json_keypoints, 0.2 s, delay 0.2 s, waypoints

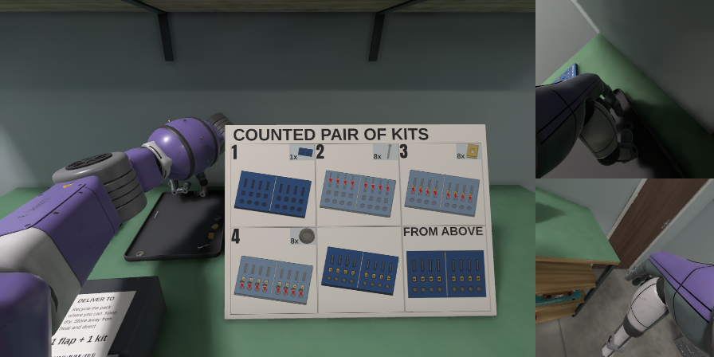R 332 -398 239, 17 0 -98, 98 0 17, 96, tips 15 -12 123, 21 106 124, 4 106 125, -13 107 122. L 469 648 10, -2 2 -100, 63 -78 -3, 13, tips 17 -28 106, 18 -67 108, 6 -44 74, -10 -40 66. Base. Head 45 27. Camera 194 65 370, 63 63 -45, 71 -71 0
{"right": {"points": [311.4, -397.8, 357.2, 275.3, -398.0, 228.9, 389.5, -397.6, 249.2], "thumb": [15.0, -12.1, 123.1], "index": [21.1, 105.7, 124.2], "middle": [4.0, 106.4, 125.3], "ring": [-12.5, 106.8, 121.6]}, "left": {"points": [472.2, 645.2, 129.7, 479.6, 635.1, 9.2, 459.2, 660.5, 10.2], "thumb": [17.5, -27.6, 106.0], "index": [17.7, -66.6, 107.9], "middle": [6.4, -43.7, 73.9], "ring": [-9.6, -39.9, 65.9]}, "base": [0.0, 0.0, 0.000], "head": [0.787, 0.463]}

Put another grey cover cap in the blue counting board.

{"right": {"points": [311.1, -398.3, 357.0, 275.0, -398.5, 228.7, 389.2, -398.0, 249.0], "thumb": [14.9, -12.0, 123.1], "index": [21.1, 105.6, 124.3], "middle": [3.9, 106.3, 125.3], "ring": [-12.6, 106.7, 121.6]}, "left": {"points": [472.4, 646.1, 119.3, 479.9, 636.3, -1.2, 459.6, 661.9, -0.1], "thumb": [17.8, -27.1, 106.1], "middle": [6.4, -43.5, 73.5], "ring": [-9.7, -40.1, 64.8]}, "base": [-0.6, 0.2, 0.000], "head": [0.782, 0.465]}
